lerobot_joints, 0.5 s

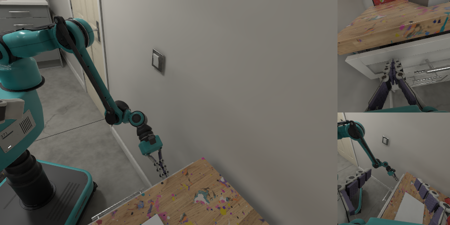R joints 40 13 98 62 105 77, 516 -288 556, 35 81 -46, 93 -36 8, 116. L joints -8 70 153 48 45 122, 772 -57 75, 62 -62 -48, -71 -70 0, 0. Torso joints 189. Camera 764 -463 723, -4 78 -63, 98 15 13
{"right_j1.pos": 40.4, "right_j2.pos": 12.8, "right_j3.pos": 98.0, "right_j4.pos": 61.9, "right_j5.pos": 104.7, "right_j6.pos": 76.6, "right_grip.pos": 100, "left_j1.pos": -8.1, "left_j2.pos": 70.5, "left_j3.pos": 153.1, "left_j4.pos": 48.0, "left_j5.pos": 45.3, "left_j6.pos": 121.6, "left_grip.pos": 0, "t1.pos": 189.0}

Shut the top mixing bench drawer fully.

{"right_j1.pos": 40.3, "right_j2.pos": 12.7, "right_j3.pos": 98.1, "right_j4.pos": 61.9, "right_j5.pos": 104.7, "right_j6.pos": 76.6, "right_grip.pos": 100, "left_j1.pos": -11.2, "left_j2.pos": 76.7, "left_j3.pos": 146.8, "left_j4.pos": 51.1, "left_j5.pos": 40.2, "left_j6.pos": 120.8, "left_grip.pos": 0, "t1.pos": 189.0}
